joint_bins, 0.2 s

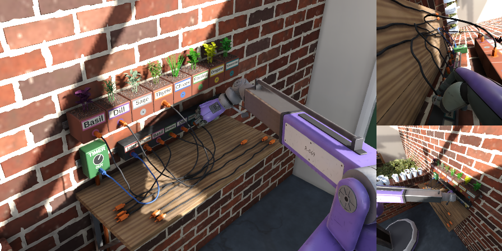R joints 31 81 255 51 -73 -140, 793 -282 90, 61 -7 -79, 11 99 -1, 0, tips 17 42 122, 16 59 121, 6 37 85, -8 30 75, -17 31 67. Torso joints 709. Base. Camera -41 696 878, 58 -62 -53, -73 -68 0

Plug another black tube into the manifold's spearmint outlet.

128 128 132 128 128 128 0 129 130 127 129 126 128 129 128 127 128 127 126 128 127 125 128 128 128 128
